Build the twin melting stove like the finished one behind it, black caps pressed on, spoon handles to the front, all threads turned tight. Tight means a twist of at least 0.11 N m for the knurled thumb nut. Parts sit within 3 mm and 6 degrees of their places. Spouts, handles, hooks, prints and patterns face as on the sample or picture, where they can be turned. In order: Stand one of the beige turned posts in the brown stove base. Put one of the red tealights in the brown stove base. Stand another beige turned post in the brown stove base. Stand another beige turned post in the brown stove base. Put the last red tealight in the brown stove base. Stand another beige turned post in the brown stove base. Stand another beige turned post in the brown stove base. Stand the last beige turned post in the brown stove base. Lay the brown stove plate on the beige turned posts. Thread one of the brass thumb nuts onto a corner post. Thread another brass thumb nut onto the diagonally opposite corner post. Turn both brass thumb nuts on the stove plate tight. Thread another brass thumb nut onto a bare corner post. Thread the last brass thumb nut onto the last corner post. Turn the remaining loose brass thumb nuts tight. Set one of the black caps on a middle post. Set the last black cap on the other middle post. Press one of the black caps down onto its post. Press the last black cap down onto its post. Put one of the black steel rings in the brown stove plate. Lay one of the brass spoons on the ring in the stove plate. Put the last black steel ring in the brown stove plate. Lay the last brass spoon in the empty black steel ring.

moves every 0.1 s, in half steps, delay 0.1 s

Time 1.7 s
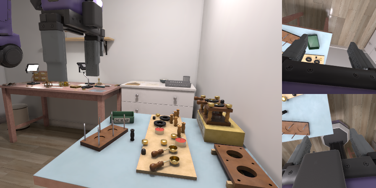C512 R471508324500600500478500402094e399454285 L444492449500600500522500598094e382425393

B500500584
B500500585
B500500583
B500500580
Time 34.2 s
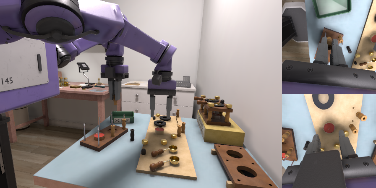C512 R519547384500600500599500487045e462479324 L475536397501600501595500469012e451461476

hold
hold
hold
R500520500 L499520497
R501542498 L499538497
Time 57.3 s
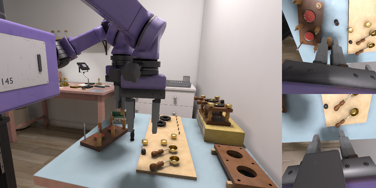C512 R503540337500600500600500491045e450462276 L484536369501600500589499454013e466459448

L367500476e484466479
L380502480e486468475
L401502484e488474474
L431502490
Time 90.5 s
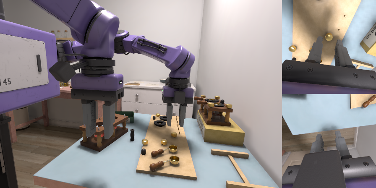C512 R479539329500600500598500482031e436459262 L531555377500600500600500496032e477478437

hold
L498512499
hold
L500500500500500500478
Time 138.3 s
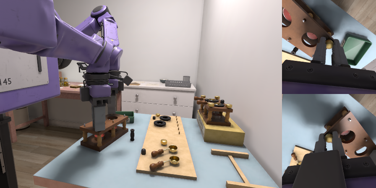C512 R470549358500600500452500588018e456488276 L473549396500600500485500599019e450445460

R498500499500546500500 L500500500500548500500e509522518
R498500499500592500500 L500500500500592500500
R500500500500630500500e495452506 L500500500500630500500e520554542
R500500500500646500500 L500500500500646500500
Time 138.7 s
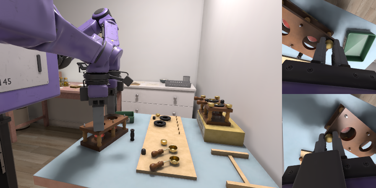C512 R470549358500600500477500597018e456486276 L473549396500600500513500599019e451447462

R500500500500652500500e493446510 L500500500500652500500e521562541
R500500500500652500500 L500500500500652500500
R500500500500652500500e491444515 L500500500500652500500
R500500500500652500500 L500500500500652500500
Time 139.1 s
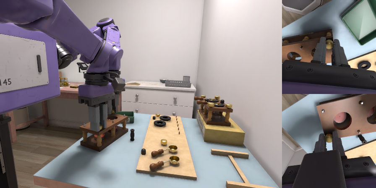C512 R470549358500600500547500588018e455477277 L473549396500600500575500566019e455456468

R500500500500654500500e488442521 L500500500500654500500e512552526
R500500500498654499500 L500500500500654500500
R500500500498654499500e486442526 L500500500499654502500
R500500500500654500500 L500500500499652502500
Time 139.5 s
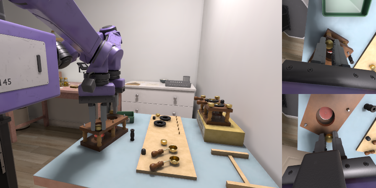C512 R470549358500600500599500514018e453467280 L473549396500600501598500478019e457464472

R500500500500654500500e481442531 L500500500499652502500e508544517
R500500500500654500500 L500500500500652500500
R500500500500652500500e474438541 L500500500498654499500
R500500500498652499500 L498500499500654500500
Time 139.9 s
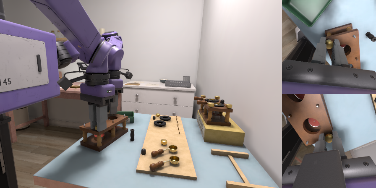C512 R470549358500600500576500436018e450457285 L473549396500600501550501413019e458471475

R501500498498652499500e468440549 L498500499500654500500e504538511
R501500498498654499500 L500500500499654502500
R501500498498654499500e463444556 L500500500499654502500
R501500498498654499500 L500500500500654500500
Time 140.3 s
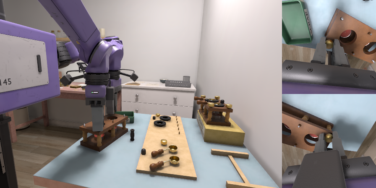C512 R470549358500600500514500401018e445448293 L473549396500600501479501402019e459476476

R501500498498652499500e459450565 L500500500500652500500e503536508
R501500498498646499500 L500500500498644499500
R501500498498606499500 L499500502500606500500
R501500498498562499500 L500500500500562500500
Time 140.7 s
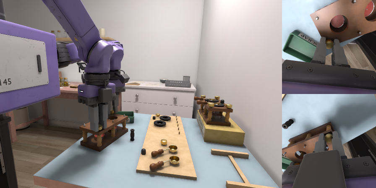C512 R470549358500600500429500429018e439439303 L473549395500600500409500458019e460482477

hold
L502500501
hold
hold
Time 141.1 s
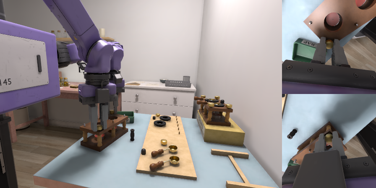C512 R471549358500600500417500444018e436437307 L473549395500600500403500475019e460483478

hold
R498500499500498500510 L499500502500498500510
R498500499500496500509 L499500502500498500509
hold
hold
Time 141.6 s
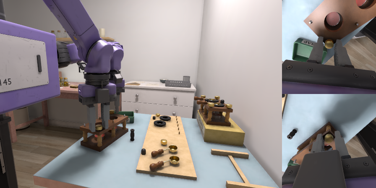C512 R470549358500600500418500443027e436437307 L473549396500600500403500475028e459483478

R500500500500474500500 L500500500500476500500
R500500500500430500500e523522464 L500500500500432500500
R500500500500388500500 L500500500500388500500
R500500500500360500500e545548433 L501500498500360500500e499472493
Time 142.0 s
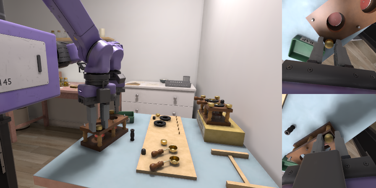C512 R470549358500600500430500428027e437438305 L473549396500600500409500458028e459483478

R501500498500350500500 L499500497502350501500
R500500500500348500500e542558433 L500500500502348501500
R500500500500348500500 L500500500500346500500
R500500500500348500500e535564444 L500498500500346500500e496470494
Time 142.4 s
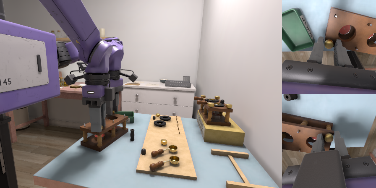C512 R470549358500600500503500400027e444445295 L473549396500600501468500405028e459478477

R500500500500348500500 L500498500500346500500
R500500500500348500500e531566453 L498498499500346500500
R500500500500346500500 L500500500500346500500
R500500500500346500500e524566463 L500500500500346500500e495462487
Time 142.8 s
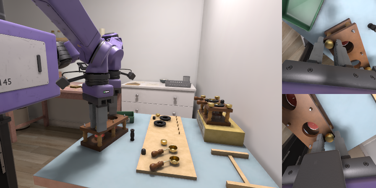C512 R470549358500600500576500435027e449455287 L473549396500600500549500413028e458472475

R500500500500346500500 L500500500502348501500
R500498500500348500500e519564469 L500498500502348501500e492462483
R500498500500348500500 L500498500500348500500
R500500500500348500500e515564476 L500498500500346500500
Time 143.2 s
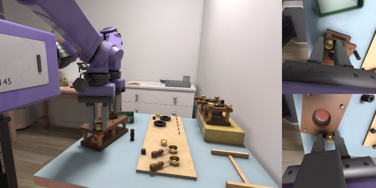C512 R470549358500600500599500514027e452465281 L473549396500600500598500478028e457466473

R500500500500346500500 L498500499500346500500e488452479
R500500500500346500500 L498500499500346500500
R500500500500346500500e509560485 L500500500500346500500e487450472
R501500498500348500500 L500498500500346500500
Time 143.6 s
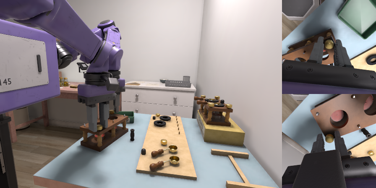C512 R470549358500600500556500583027e455475278 L473549396500600500582500558028e455459470

R500500500500348500500e508560488 L500498500500346500500e481448465
R500500500500348500500 L500500500500348500500
R500500500500372500500e504552495 L500500500500372500500
R500500500500416500500 L500500500500416500500
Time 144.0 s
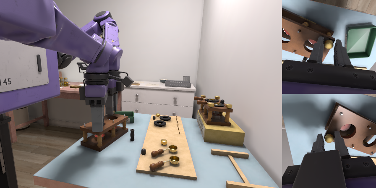C512 R470548358500600500477500597027e456484276 L473549396500600500512500599028e452450464

hold
hold
R500500500500498500481 L500500500500498500482
hold
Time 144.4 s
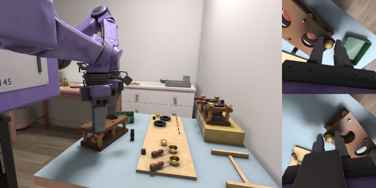C512 R470548358500600500452500588027e456488276 L473549396500600500485500599028e450445461

hold
hold
hold
hold
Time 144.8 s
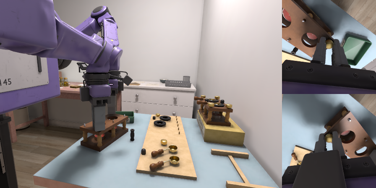C512 R470548358500600500452500588018e456488276 L473549396500600500485500599019e450445461

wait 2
R500500500500522500500 L500500500500524500500
R500500500500562500500 L500500500500564500500e512530526
R500500500500602500500 L500500500500604500500
R500500500500628500500e496454505 L500500500499628502500e522554543
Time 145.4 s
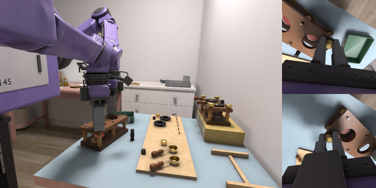C512 R470548358500600500467500595018e456487276 L473549396500600500503500600019e451447462

R500500500500638500500 L500500500499636502500
R500500500500640500500e494452508 L500500500499638502500e519554535
R500500500500640500500 L500500500498640499500
R500500500500640500500e491448514 L500500500498640499500e512552530
